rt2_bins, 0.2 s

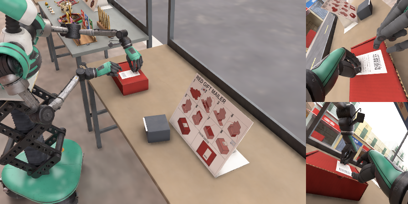R 530 117 115, 76 22 -61, 62 7 79, 14, tips 15 26 124, 16 67 125, 7 43 74, -9 40 66, -22 39 59. L 618 175 93, 2 1 -100, -61 79 0, 4, tips 15 -38 124, 21 -56 125, 4 -57 125, -12 -59 122, -28 -61 109. Base. Camera 598 -1480 1111, 7 79 -61, 100 -9 0

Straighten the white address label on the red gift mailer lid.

0 130 114 135 121 134 135 206 128 127 128 127 130 128 128 128 128 128 128 128 128 128 128 136 131 128 128 128 128 238 128 130 129 128 127 129 128 128 128 128 128 128 128 128 128 128 128 128
